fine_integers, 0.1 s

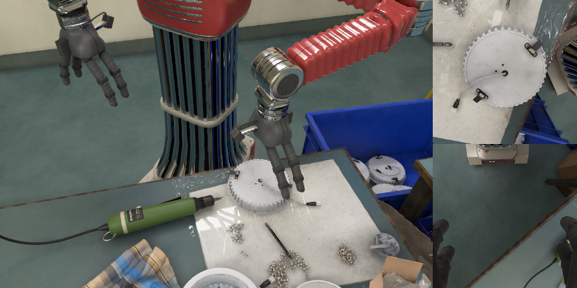R 468 50 202, 0 0 -100, 0 100 0, 126, tips 18 -74 147, 18 74 147, -18 74 147, -18 -74 147. L 373 444 84, 0 0 -100, -50 -87 0, 126, tips 18 101 127, 18 -102 129, -18 -102 129, -18 102 129. Camera 886 647 689, -59 -38 -71, -54 84 -1
46839,4977,20191,12,-31396,1,12610,1842,-7382,14668,1842,7362,14675,-1842,7362,14674,-1842,-7363,14674,37261,44370,8437,30307,-8138,-40,12610,1842,10107,12706,1842,-10215,12876,-1842,-10215,12876,-1842,10215,12876

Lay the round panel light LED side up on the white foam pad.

46828,4976,20199,19,-31405,-1,12610,1842,-7381,14669,1842,7362,14674,-1842,7362,14674,-1842,-7362,14674,37434,44207,7704,30307,-8136,-37,12610,1842,9707,13006,1842,-9815,13176,-1842,-9815,13176,-1842,9815,13176
